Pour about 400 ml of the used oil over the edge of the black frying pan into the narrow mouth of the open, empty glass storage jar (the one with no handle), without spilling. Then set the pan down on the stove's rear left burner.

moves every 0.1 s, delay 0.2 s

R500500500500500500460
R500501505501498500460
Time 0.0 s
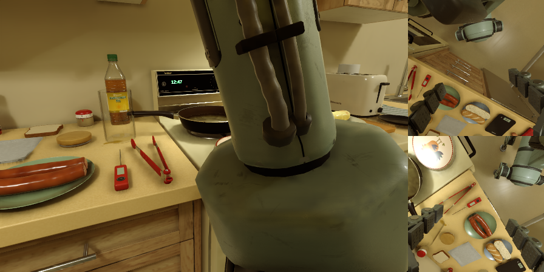C520 R474473353500600500462500407116e492452280 L445473265500600500462500407116e454452190

R499504513502496499460 L500500499
R498508525504492498500 L499500496
R496512537506487497461e489505517 L497500494
R496515543508485497500e489506519 L496500491
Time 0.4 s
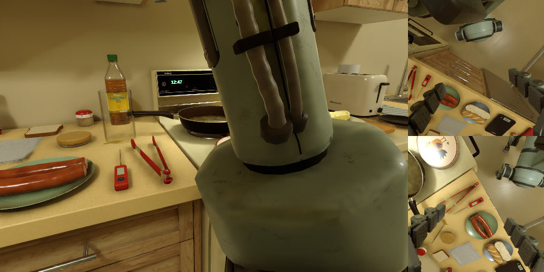C520 R474474357501600502467502406106e492453282 L445473264500600500462500407116e454452190

R496517544509485497500e494505518 L495500489
R496517543509485497500e497504518 L495500487
R495517543509485497500e497504517 L495500487
R495519542509485496500e491506514 L495500488
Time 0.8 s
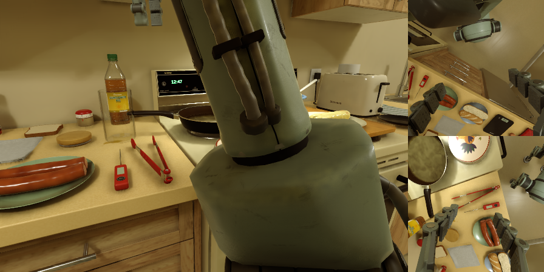C520 R472481376504599514489514402072e488455290 L444473260500600500462500407116e453452186

R495520541509485496500e488507512 L495500488
R494521541510485497500e491506510 L494500488
R494523540510485497500e495505509 L495500488
R494526538510486497500e497504508 L496500490
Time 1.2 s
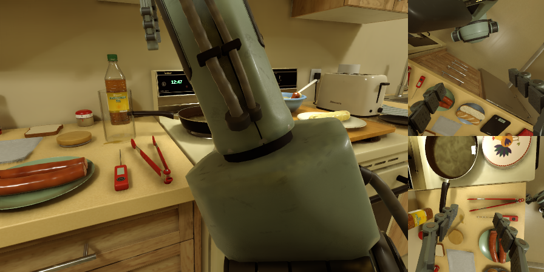C520 R470490394505596527513527404072e485458298 L441473254500600500462500407116e452452180

R494527537511486497500e498504507 L497500492
R493529536512486497500e497504506 L498499494e503500496
R492532534512487497500e497503505 L499499497e504499498
R491535532513487497500e496503504
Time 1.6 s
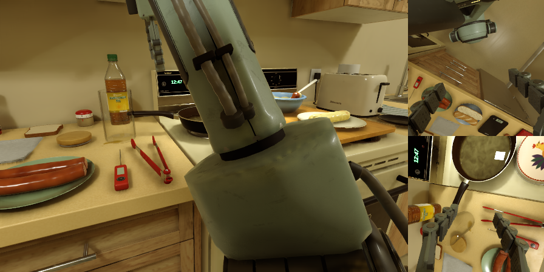C520 R467501411502591542535539415072e483460303 L440473250500600500462500407116e451453176

R491538530513488496500e496503504
R491541526514490496500
R491543522514491497500
R492540518513492498500
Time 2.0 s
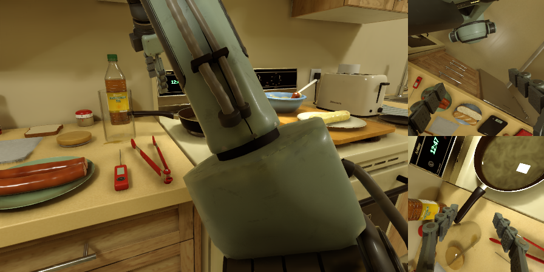C520 R464517425497581558552551431072e481462306 L439473250500600500462500407116e452452176

R493534515512494498500
R496523511509496499500
R498512506505498499500
R499504503
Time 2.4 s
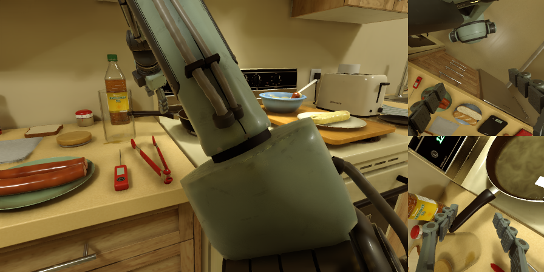C520 R460534433493569572560560448072e478464309 L439473250500600500462500407116e451452176

hold
hold
R499501500501499500508
R496505502504496497500
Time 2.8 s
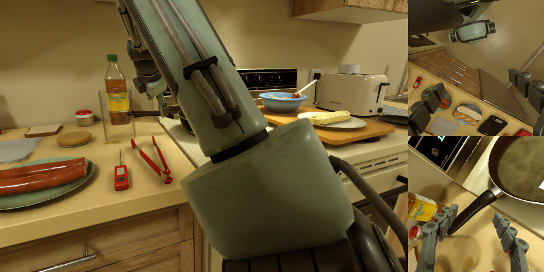C520 R460535435493567574561561450072e477466310 L439473250500600500462500407116e451452176

R494510505507493494500
R495515509510493492500
R497518513513494492500
R498518517514496495500
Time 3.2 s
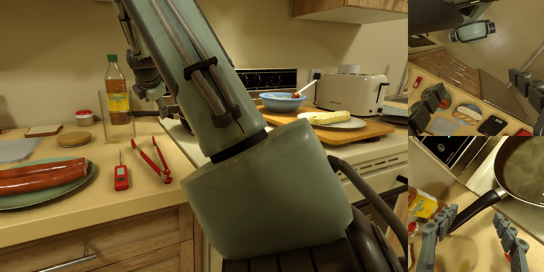C520 R458538436491562578568561460076e477466311 L439473250500600500462500407116e451452176

R499517520514498499500
R498514522515499501500
R497511524516500501500
R497507525516500502500
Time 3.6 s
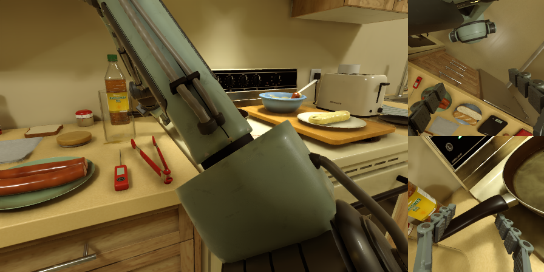C520 R457546444490544589574564477080e472473317 L439473250500600500462500407116e451452176

R498504524514500502500e484531517
R498501522512500501500 L500500500
R497499519511500501500
R498499515509500501500
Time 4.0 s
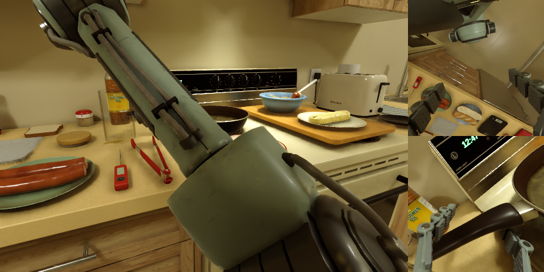C520 R456549455489523597572569492080e464485325 L439473250500600500462500407116e451452176

R500499512506500501500
R500498508504500500500
R499499506503500500500
hold
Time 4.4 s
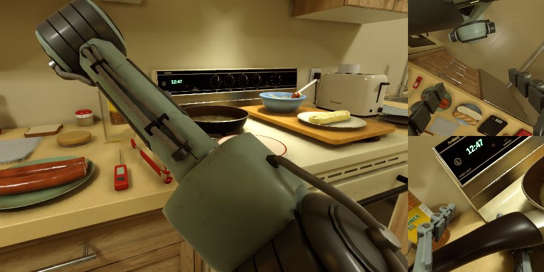C520 R455548462489511599571570500080e461495329 L439473250500600500462500407116e451452176

R500500501
hold
R500499500500500500460
R500500500500500500460
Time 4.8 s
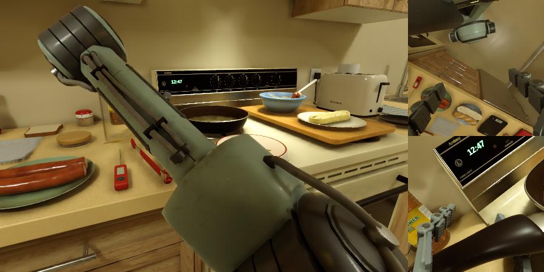C520 R455548463489509599571570501080e460497330 L439473250500600500462500407116e451452176

R500500500500500500460
hold
R500500500500500500462
hold
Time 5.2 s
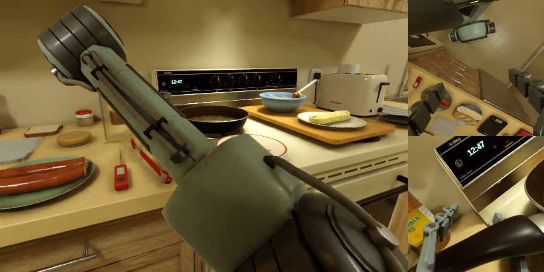C520 R455548463489509599571570501065e460497330 L439473250500600500462500407116e451452176

hold
hold
hold
hold
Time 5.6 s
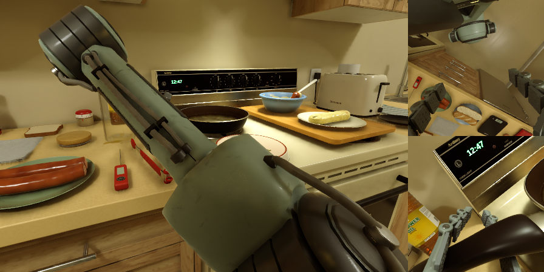C520 R455548463489509599570572501038e460497331 L439473250500600500462500407116e451452176

hold
hold
R501499500500499496492
hold
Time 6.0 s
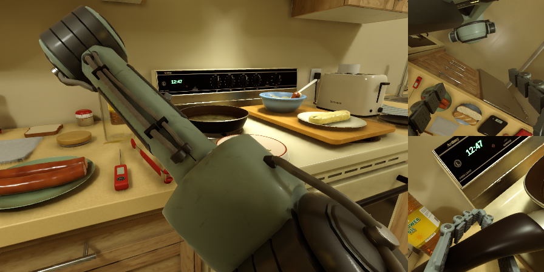C520 R455548463489508599569573501031e460497331 L439473250500600500462500407116e451452176

R501499500500499496504
hold
hold
hold
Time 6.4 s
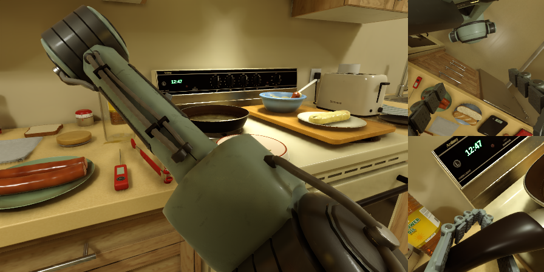C520 R455549463489508599568573502030e461497331 L439473250500600500462500407116e451452176

hold
hold
hold
R500497500500500495500
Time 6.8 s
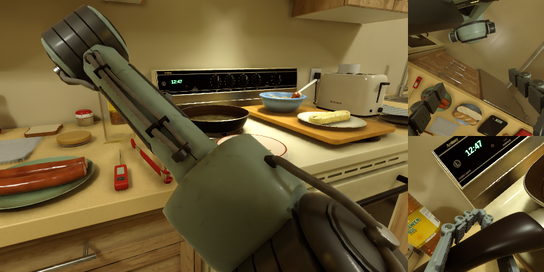C520 R455549463489508599568573502030e461497331 L439473250500600500462500407116e451452176

R500495500501501496500
R500493501502501496500
R499490501503501496500
R498487502503501495500
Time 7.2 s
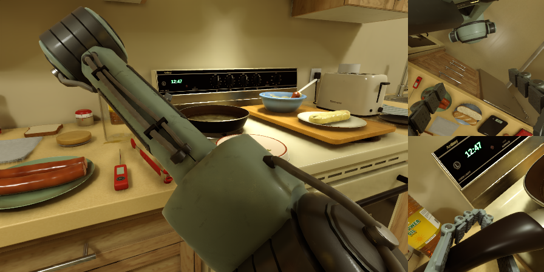C520 R455548463490507599567574502030e460497331 L439473250500600500462500407116e451452176

R498484502503501495500
R500481501501501492500
R500481501500500489500
R499484501499500488500
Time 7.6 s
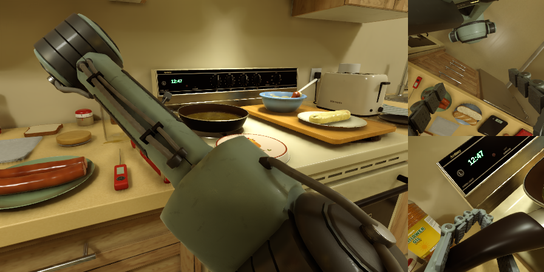C520 R455544464492501600564576504030e458499330 L439473250500600500462500407116e451452175

R499489500498500489500
hold
hold
R501497499498500491500
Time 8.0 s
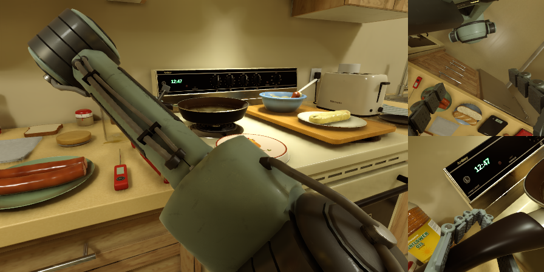C520 R455539465493501600568573504030e458498328 L439473250500600500462500407116e451452175

hold
R500496498498500491500
R500495498
R501492499498500493500
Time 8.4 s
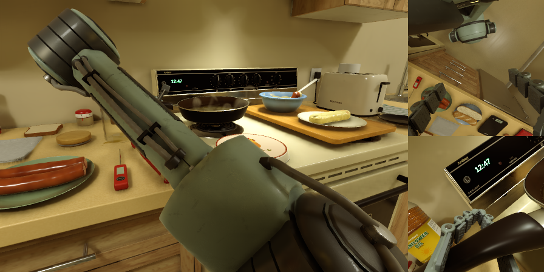C520 R455539465493501600569572504030e458498328 L439473250500600500462500407116e451452175

R501489499498500495500
R501487499
R501485499
R501479500498499492500
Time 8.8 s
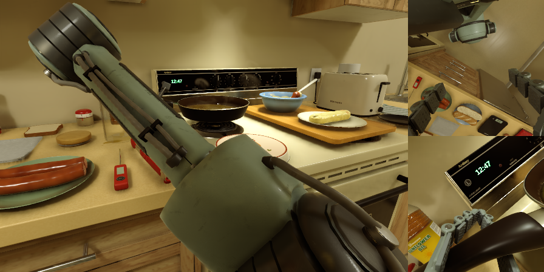C520 R455537465493502600567574503030e459497328 L439473250500600500462500407116e451452175

R502474501
R502470502498498492500
R500468499498496491500
R492470487498492492500
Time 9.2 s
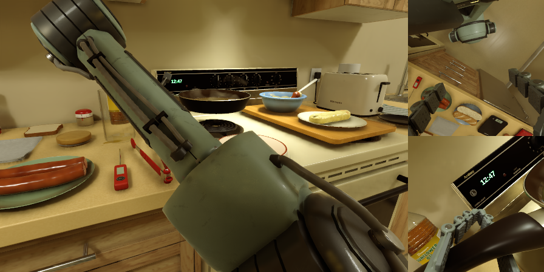C520 R456529466492502600567574504030e461492327 L439473250500600500462500407116e451452175

R483474473498489492500
R479479465498488492500
R476482462498488492500
R475484461499488492500
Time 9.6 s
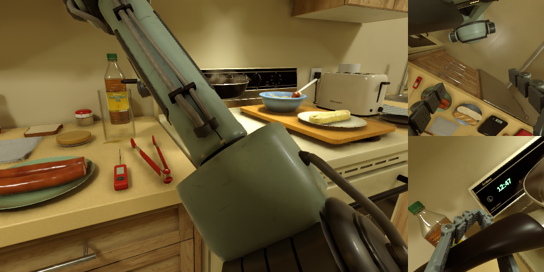C520 R452518459478503598566574512030e472479325 L439473250500600500462500407116e451452175

R476484461500487492500e506482477
R477484461500487491500e495488474
R478485462500488490500e488492471
R479485462500488490500e486495471
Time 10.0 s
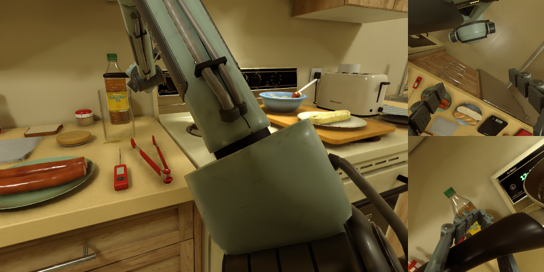C520 R442513442459504591562575524030e480467316 L439473250500600500462500407116e451452176

R480486462501488490500e488496473
R482487463501488491500e489498476
R484487465502488491500e488501478
R485489466502487491500e486504480
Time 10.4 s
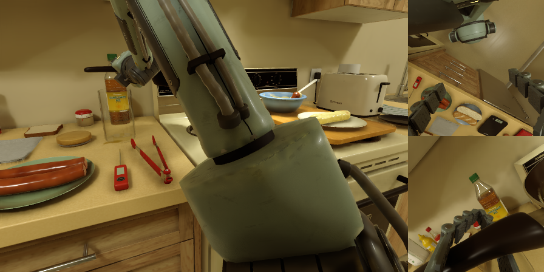C520 R433508426443506582557574534030e478463304 L439473250500600500462500407116e451452175

R486490467503488490500e484506480
R487491469504488490500e488505485
R489491471504487491500e496502492
R492492474504487492500e496502496
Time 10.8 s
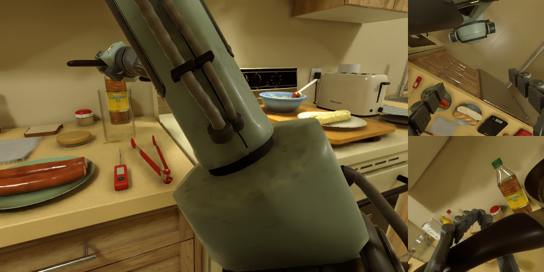C520 R427505412427509568551574544030e475462294 L439473250500600500462500407116e451452175

R494494476504487492500e493505498
R495495479505487492500e496504503
R498497482506488492500e502502508
R501498486507488492500e504502513
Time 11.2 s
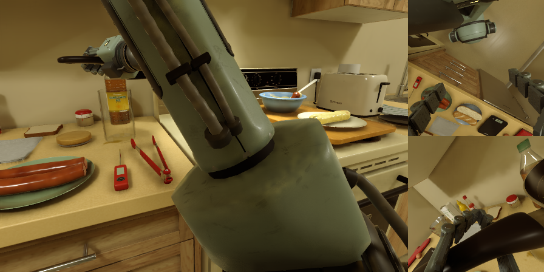C520 R423503401414512549541574554030e475461292 L439473250500600500462500407116e451452175

R502499490507488493500e503503517 L501500498
R503501494507489493500e503504519
R504503497507491494500e503505519
R505503500510493496500e502507519
